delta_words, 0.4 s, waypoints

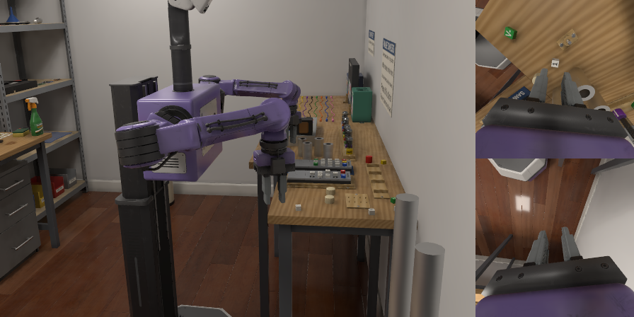R 78 447 1141, 0 100 0, 98 0 19, 28. L 200 517 1969, 0 100 0, 85 0 53, 28. Base. Camera 589, -1 29 96, 100 3 0

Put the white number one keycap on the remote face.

R right 0 L left 4 down 47 away 6 ccw 1 B500500500
